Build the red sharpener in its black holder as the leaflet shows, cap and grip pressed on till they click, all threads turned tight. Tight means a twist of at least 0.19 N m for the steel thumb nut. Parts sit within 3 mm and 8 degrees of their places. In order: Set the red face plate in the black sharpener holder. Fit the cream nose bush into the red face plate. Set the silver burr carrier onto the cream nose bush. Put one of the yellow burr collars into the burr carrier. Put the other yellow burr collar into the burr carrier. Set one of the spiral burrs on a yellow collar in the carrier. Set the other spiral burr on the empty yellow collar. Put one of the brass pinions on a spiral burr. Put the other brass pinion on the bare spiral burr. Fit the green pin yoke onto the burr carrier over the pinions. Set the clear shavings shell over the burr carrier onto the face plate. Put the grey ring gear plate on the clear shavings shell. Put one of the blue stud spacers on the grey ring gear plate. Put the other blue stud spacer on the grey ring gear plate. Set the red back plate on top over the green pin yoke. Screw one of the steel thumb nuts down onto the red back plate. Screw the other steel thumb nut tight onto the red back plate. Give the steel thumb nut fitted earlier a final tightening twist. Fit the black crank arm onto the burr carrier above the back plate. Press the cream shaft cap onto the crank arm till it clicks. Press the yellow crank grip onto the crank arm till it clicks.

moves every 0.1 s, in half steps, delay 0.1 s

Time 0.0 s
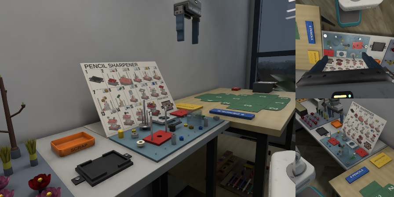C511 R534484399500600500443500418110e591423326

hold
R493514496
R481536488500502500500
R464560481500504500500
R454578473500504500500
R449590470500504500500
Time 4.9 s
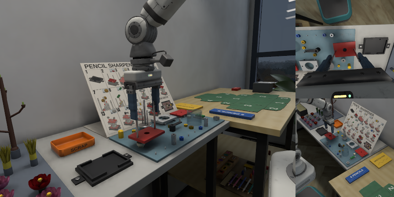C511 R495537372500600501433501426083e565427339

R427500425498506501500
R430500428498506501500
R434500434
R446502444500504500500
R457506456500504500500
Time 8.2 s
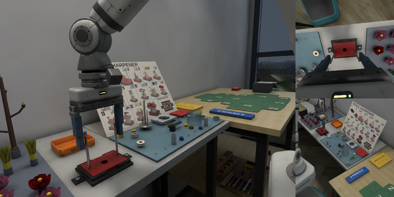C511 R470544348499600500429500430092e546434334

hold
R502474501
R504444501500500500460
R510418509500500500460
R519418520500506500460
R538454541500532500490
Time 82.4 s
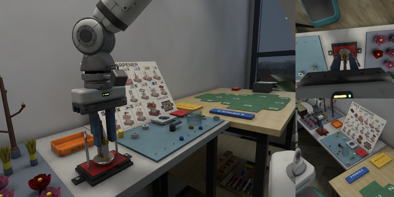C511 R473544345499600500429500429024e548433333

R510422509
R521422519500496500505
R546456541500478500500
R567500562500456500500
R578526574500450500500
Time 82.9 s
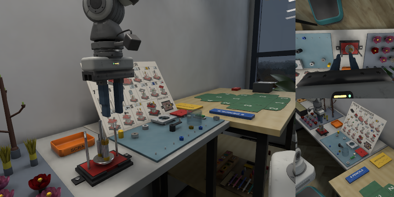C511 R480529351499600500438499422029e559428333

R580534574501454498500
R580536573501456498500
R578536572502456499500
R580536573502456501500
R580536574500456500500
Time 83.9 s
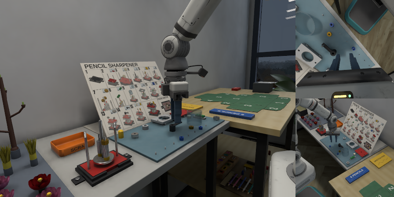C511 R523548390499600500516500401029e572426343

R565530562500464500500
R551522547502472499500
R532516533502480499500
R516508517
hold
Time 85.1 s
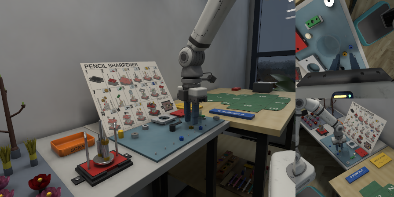C511 R537555403499600500542500409029e573428352

R500526500
R500520500
R501510498
hold
hold
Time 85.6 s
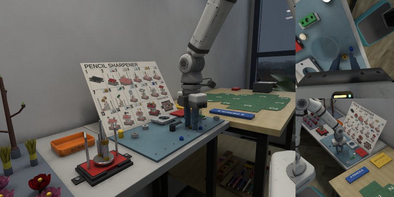C511 R537560403499600500542500409029e571429356

R500500500500500500470
hold
hold
hold
hold
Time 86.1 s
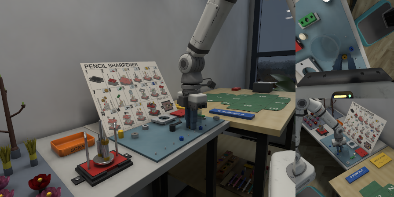C511 R537560403499600500542500409015e571429356

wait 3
R497480497
R492458493500502500500
R473444477500510500500
R451442462500520500500
R432444448500530500500
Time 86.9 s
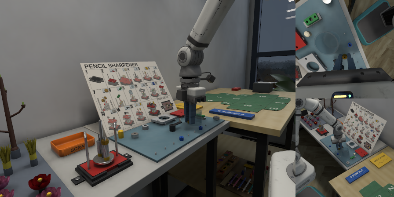C511 R534553401499600500539500408015e573427350

R422450439500536500500
R419452436499538502500
R419452436498536501500
R421452436498536501500
R419454436499536502500
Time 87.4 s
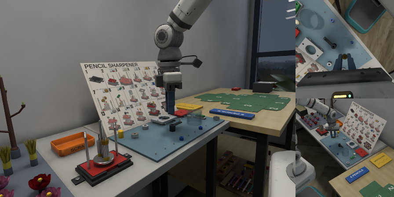C511 R514539385499600501509501400015e573425340

R417454435499536502500
R419454436498536501500
R419454438498536499500
R419454438500536500500
R419456436499536502500
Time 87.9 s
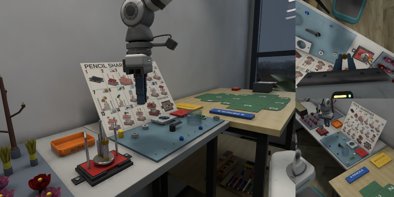C511 R492526368499600501475500403015e568426336

R422460439499536502500
R434476449499536502500
R448496459498534499500
R461518469498522501500
R472536477
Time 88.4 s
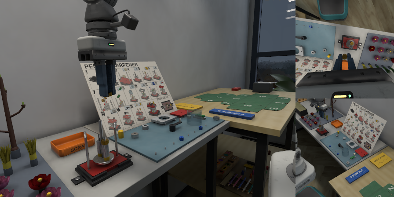C511 R473518354500600501445500416015e558428334

R482546484
R488550490
R493554496
R495552496
R499548498
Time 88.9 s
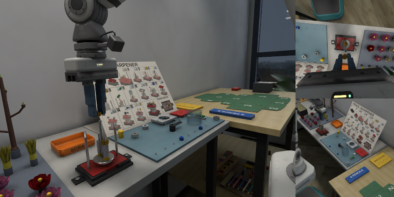C511 R468530350499600500442499418015e551432334

R500538500
R499522502
hold
hold
hold
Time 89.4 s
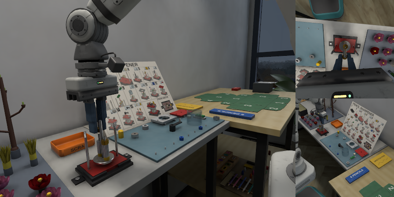C511 R468539350499600500442499418015e547433335

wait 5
R502506501
R502512501
R500518500
R500520500
R501520498
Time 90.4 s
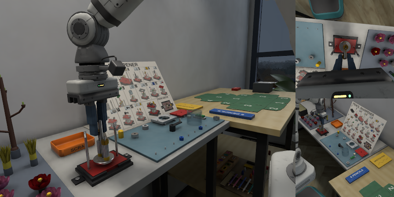C511 R468541350499600500442499418015e546434335

R500518500
R500510500
hold
hold
hold
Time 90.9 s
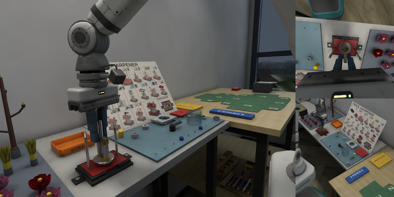C511 R468544350499600500442499418015e544435335

R500500500
R500500500501500498510
R500500500500500500509
hold
R502498501500500500500
R500500500
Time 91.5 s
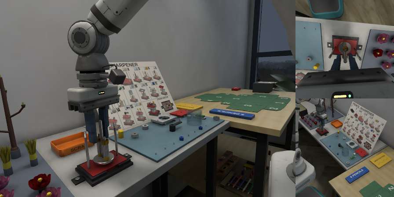C511 R468544350499600500442499418024e544435335

hold
hold
hold
R500474500
R502444501
R505418504
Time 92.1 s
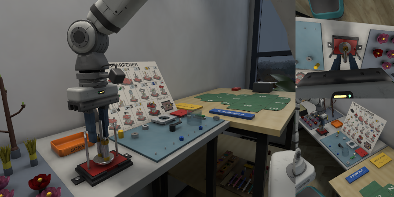C511 R468543350499600500442500418024e545434335

R513410512500500500504
R538432539500502500500
R564464564500504500500
R577492576500504500500
R579508576501504498500
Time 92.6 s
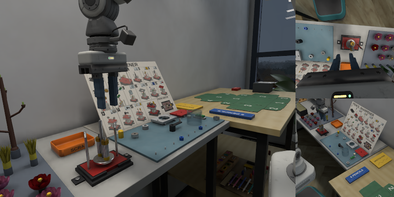C511 R476525358499600500441499419028e558429335

R579516578501506498500
R578516580
R579516578502504501500
R577516576502506501500
R579516578501506498500
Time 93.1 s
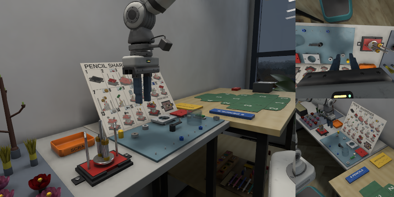C511 R497528378498600500438499422028e569426339

R578516580501504498500
R579518578501504498500
R579516578502504499500
R579518578502504499500
R579518578501504498500
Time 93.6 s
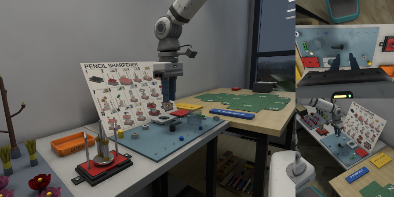C511 R519533399499600500434499425028e575425343

R579518578500506500500
R576516580502506501500
R573518575502506499500
R569524569501506498500
R557528559501504498500
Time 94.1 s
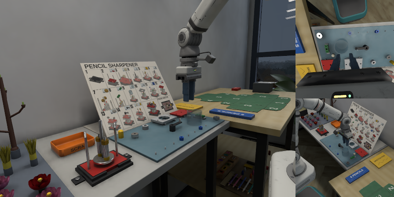C511 R540537419499600501431499428028e577427352

R547532550
R536540538
R531546530
R518546518
R508540509
